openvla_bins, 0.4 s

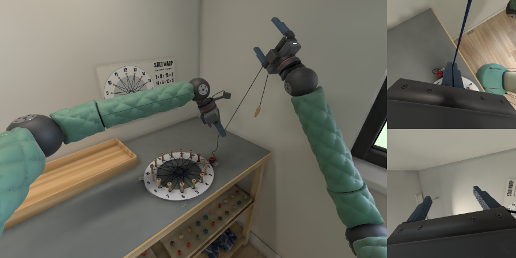R 249 -317 637, -35 -85 38, -25 48 84, 100. L 122 18 763, 50 78 38, -8 47 -88, 0. Base. Head -6 28. Camera 550, 0 -88 -47

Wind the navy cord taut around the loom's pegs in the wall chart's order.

110 180 145 128 128 128 231 124 195 138 128 132 130 1 128 128 128 128 128
